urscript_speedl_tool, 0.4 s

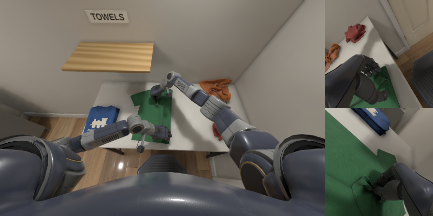R -46 673 462, 0 100 0, -100 0 0, 0, tips 15 43 125, 22 53 126, 3 49 126, -13 47 122, -27 49 109. L -6 659 163, 0 100 0, -100 0 1, 50, tips 15 -14 124, 21 -79 125, 4 -79 125, -13 -80 121, -28 -82 109. Base. Head 0 60. Camera 695, 0 87 50, 100 0 0

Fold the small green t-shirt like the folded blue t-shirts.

speedl(in_tool([0.000, 0.000, 0.000, 0.00, 0.00, 0.00]), a=5) # right
rq_move(255) # right
set_thumb([0.000, 0.000, 0.000]) # right
set_index([0.000, 0.000, 0.000]) # right
set_middle([0.000, 0.000, 0.000]) # right
set_ring([0.000, 0.000, 0.000]) # right
set_little([0.000, 0.000, 0.000]) # right
speedl(in_tool([-0.011, -0.006, -0.007, 0.00, 0.00, 0.00]), a=5) # left
rq_move(122) # left
set_thumb([0.000, 0.000, 0.000]) # left
set_index([0.000, 0.000, 0.000]) # left
set_middle([0.000, 0.000, 0.000]) # left
set_ring([0.000, 0.000, 0.000]) # left
set_little([0.000, 0.000, 0.000]) # left
set_base([0.000, 0.000, 0.000])
set_head([0.00, 0.00])
